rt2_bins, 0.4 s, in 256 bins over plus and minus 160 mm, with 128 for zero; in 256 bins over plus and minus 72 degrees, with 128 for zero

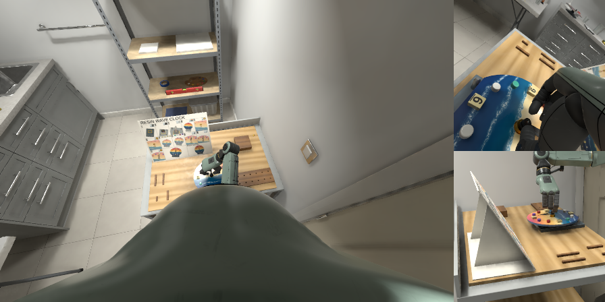R 494 80 79, 0 0 -100, -6 100 0, 11, tips 22 35 129, 23 77 131, 8 52 89, -13 49 79. Base. Camera 99 -3 971, 53 -2 -85, -4 -100 0

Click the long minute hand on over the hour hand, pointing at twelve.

0 128 126 128 128 128 64 229 128 128 128 128 128 128 128 128 128 128 128 128 128 128 128
